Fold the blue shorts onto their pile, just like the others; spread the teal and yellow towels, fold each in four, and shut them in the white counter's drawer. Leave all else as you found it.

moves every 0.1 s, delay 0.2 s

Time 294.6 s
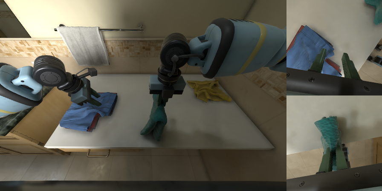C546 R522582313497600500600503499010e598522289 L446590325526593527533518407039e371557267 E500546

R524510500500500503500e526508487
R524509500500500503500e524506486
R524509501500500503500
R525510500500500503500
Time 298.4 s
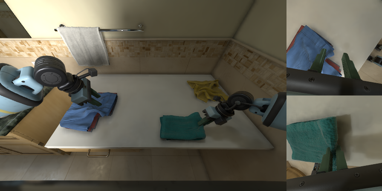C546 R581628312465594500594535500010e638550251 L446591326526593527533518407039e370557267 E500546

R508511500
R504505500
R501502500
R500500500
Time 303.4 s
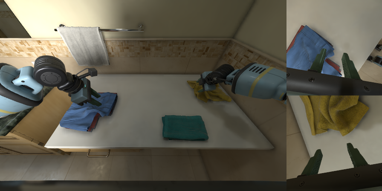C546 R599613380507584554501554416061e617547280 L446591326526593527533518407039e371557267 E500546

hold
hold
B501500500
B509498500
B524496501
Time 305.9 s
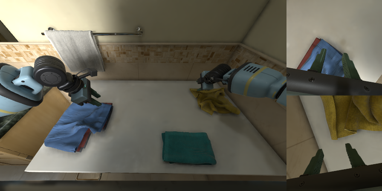C546 R600613382508584554490554417042e616548281 L446591326526593527533518407039e370557267 E500546

R503498505499515511500
R503498505499515511500
R502499505499515510500
R502499505499515510500
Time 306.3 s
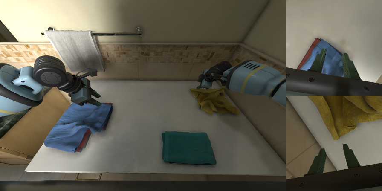C546 R601612384507586551463549421042e613549283 L446591326526593527533518407039e370557267 E500546

R502499506499515510500
R502499505499515510500
R502500505499515510500
R502500506500515510500
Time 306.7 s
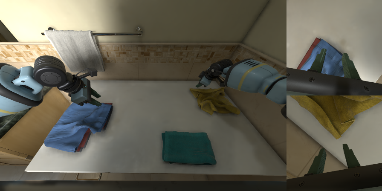C546 R602612387505588548439540432042e610550285 L446591326526593527533518407039e371557267 E500546

R503500505501516509500
R503500505501516508500
R502500506501516507500
R502500506500517508500
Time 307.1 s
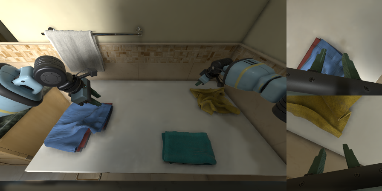C546 R603612389503588547419530449042e607551287 L446591326526593527533518407039e371557267 E500546

R502500505500517508500
R502500505501516508500
R503500505501516508500
R502500505501516507500
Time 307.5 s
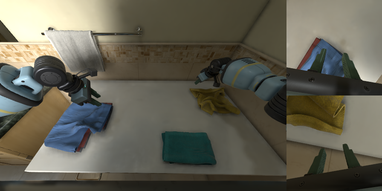C546 R604612391505588547406520472042e603552289 L446591326526593527533518407039e371557267 E500546

R502500505501517507500
R502500505501517508500
R502500505501516508500
R502500504500513506500
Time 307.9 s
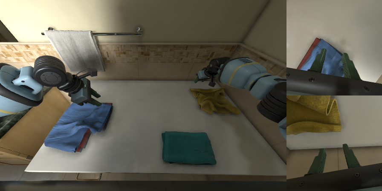C546 R605612393506588547400509497042e599553291 L446591326526593527533518407039e371557267 E500546

R501500503500509504500
R500500502500504502500
hold
R500500500
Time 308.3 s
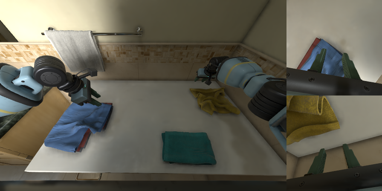C546 R606612395507588546401500514042e595553293 L446591326526593527533518407039e371557267 E500546

hold
R501501500 L500501500
R500508499e504506500 L500507500e502515502
R500519499499500500500e508516500 L500517500499500500500e504533503
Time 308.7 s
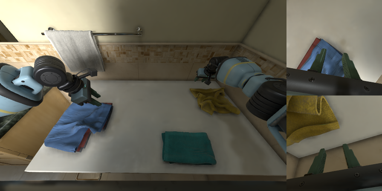C546 R606612395507588546401500514042e595553293 L446591326526593527533518407039e370557267 E500546

R500526499e511524500 L500525499e505544505
R500525501e511526500 L501525500e505544504
R501521501e510525499 L500523500e505540503
R500519501501500500500e509524499 L500521500e505536503
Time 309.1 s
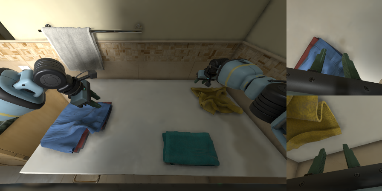C546 R606614391507589545401500514042e599556290 L446592322526593526533517407039e372567266 E500546

R500513501e509521498 L500516500e505532504
R500505501e508515498 Le505525504
R500499501501500500500 L500500500501500500500
hold
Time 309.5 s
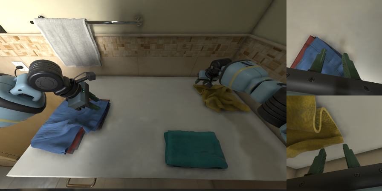C546 R606612389507589546401500514042e602555287 L446590319526593526533517407039e374571264 E500546

hold
hold
hold
R500507501
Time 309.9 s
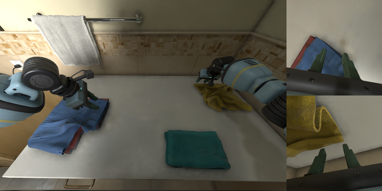C546 R606610389507588547401500514042e603554286 L446589319526593527533518407039e374570264 E500546

R501512502
R501515503500499500500
R502513504
R501508502
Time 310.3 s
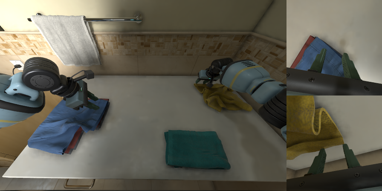C546 R606613389507588547401500514042e600556287 L446589319526593527533518407039e374570264 E500546

hold
R500500500500500500497
hold
hold
